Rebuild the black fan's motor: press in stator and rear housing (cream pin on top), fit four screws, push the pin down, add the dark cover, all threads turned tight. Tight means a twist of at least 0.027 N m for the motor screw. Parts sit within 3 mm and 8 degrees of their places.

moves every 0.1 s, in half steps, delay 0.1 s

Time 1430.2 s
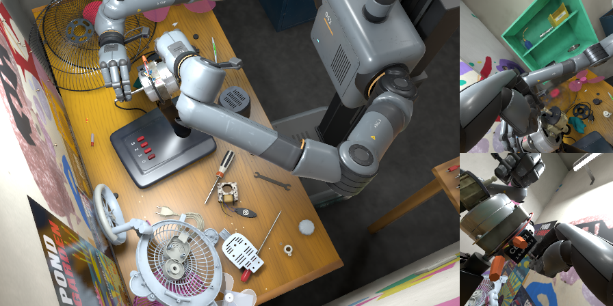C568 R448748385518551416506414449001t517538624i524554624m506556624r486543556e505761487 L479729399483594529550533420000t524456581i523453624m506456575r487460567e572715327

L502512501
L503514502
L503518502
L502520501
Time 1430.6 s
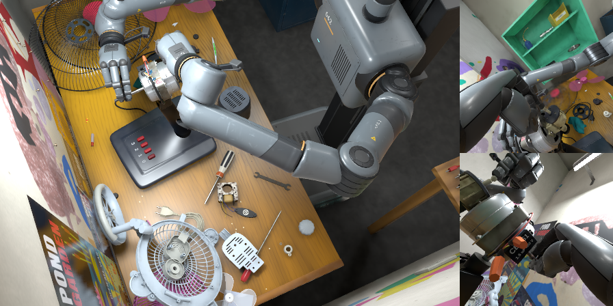C568 R448748386518551416506414449000t517538624i524554624m506556624r486543556e505761487 L479730399482594529550534421000t524456581i524453624m506456575r487460567e573715326

hold
hold
L498520499
L500524500
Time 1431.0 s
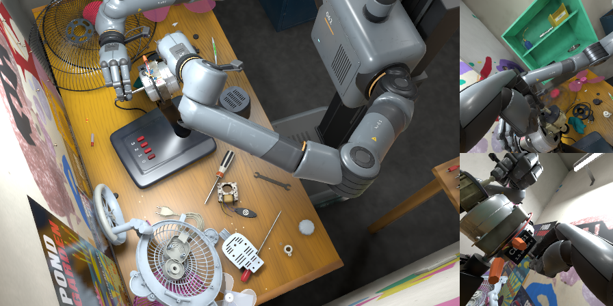C568 R448748386518551416506414449000t516538624i524554624m506556624r486543556e505761487 L480730399482594529550534421000t524456581i524452624m506456575r487460567e573715326

L500528500
L500530500
hold
hold
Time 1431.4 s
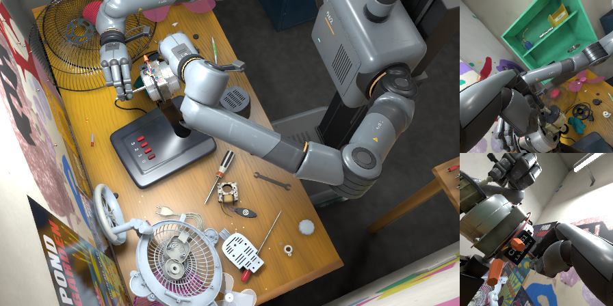C568 R449748386518551416507414449000t516539623i524554624m506557624r486543556e505761487 L481731400482594530550535421000t524456581i524452624m506456575r487460567e573716326

hold
R499498502498500503500 L501528503
R502494504497500510500 L506528506
R504490505495500511500 L509528508
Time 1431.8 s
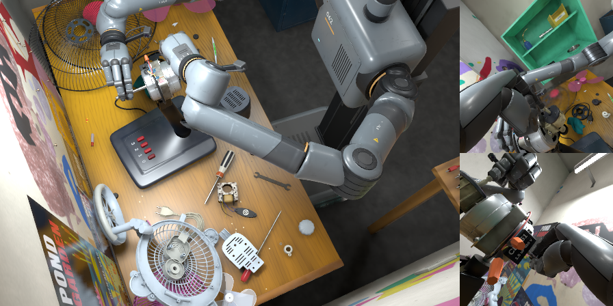C568 R449747386516550415510414450000t517540623i524554624m506557624r486543556e505762488 L482731400482594530550535421000t524456581i524452624m506456575r487460567e574716325

R504490505494500510500 L509528508
R506490506494500510500 L510528506
R506490506493500512500 L510526506
R506490506493500512500 L508526507
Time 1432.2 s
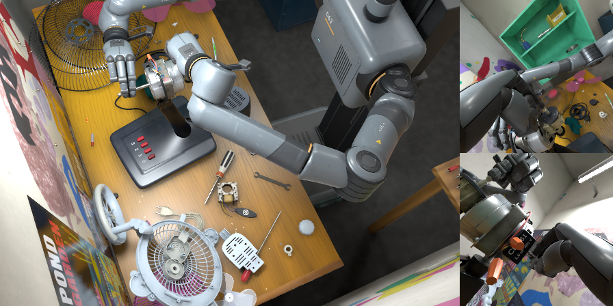C568 R451745387512548413517413454000t517540623i524554624m506557624r486543556e506764490 L485733402482594529550534421000t524456581i524453624m506456575r487460567e576716324

R506488506494500510500 L508526507
R508488507494500510500 L509526505
R508490507494500510500e501504510 L508526507t500499500
R508490507494500510500e499502509 L508524507
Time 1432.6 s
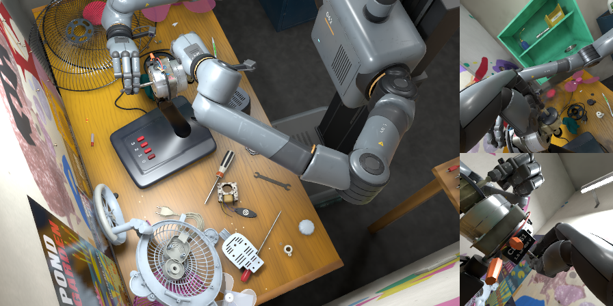C568 R453743388508545411525413458000t517540623i524554624m506557624r486543556e507766492 L488735403483594529550534420000t524456581i523453624m506456575r487460567e577716323

R508490507494500510500e502506508 L506524506
R508490507493500512500e503508507 L507524504
R508490507494500510500e502504508 L507522504i500498500
R504492505 L502516504i500497500
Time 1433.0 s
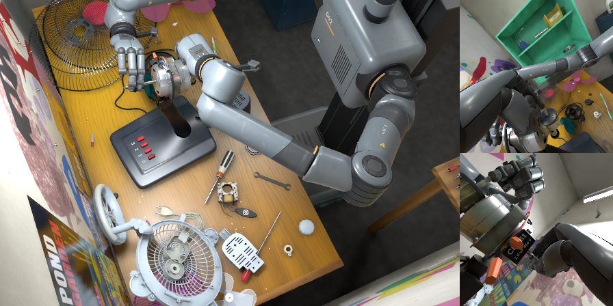C568 R455742389504541409532413462000t517539623i524553624m506556624r486543556e507767494 L490738404483594529550534420000t524457581i523453624m506456575r487460567e579717322

R501494503499500502500 L499508502
L500498500i500497501
R501494503 L500488500i500497500
L501474503i500497500
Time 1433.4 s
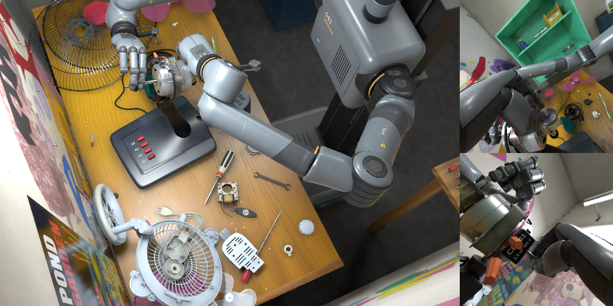C568 R455741389504541409533413463000t517539623i524553624m506556624r486543556e507767494 L490737404483594529550533420000t524456581i524452624m506456575r487460567e579716322

L502462504i500499500
L503454502
L503454502i500499500
Rt502520492i500496498 L503470502i500499500
